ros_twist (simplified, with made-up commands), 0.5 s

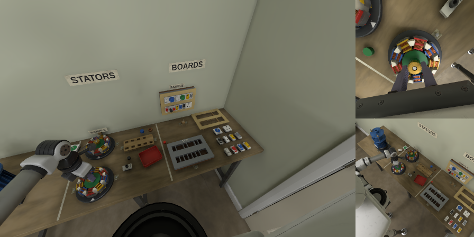R 590 279 75, 1 0 -100, -57 -82 0, 31. Base. Camera 249 -26 647, 69 -23 -68, -32 -95 0

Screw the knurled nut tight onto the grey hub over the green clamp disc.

twist: {linear: {x: 0.001, y: 0.002, z: 0.000}, angular: {x: 0.00, y: 0.01, z: -2.20}}
gripper: {position: 0.000}
cmd_vel: {linear: {x: 0.000, y: 0.000}, angular: {z: 0.000}}
